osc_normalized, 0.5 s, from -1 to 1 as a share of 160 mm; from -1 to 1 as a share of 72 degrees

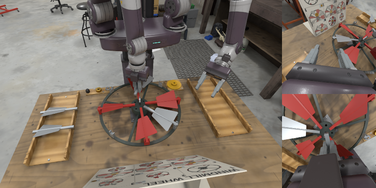R 343 -55 166, 0 -1 -100, -47 -89 1, 11. L 439 232 197, 50 -60 -62, -77 -64 0, 62. Base. Camera 876 -111 672, -70 9 -71, 15 99 -2

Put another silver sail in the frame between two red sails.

[-0.153, 0.288, -0.090, 0.003, 0.000, -0.205, 1.00, -0.001, 0.002, 0.000, 0.000, 0.000, 0.000, -0.32, 0.000, 0.000, 0.000]
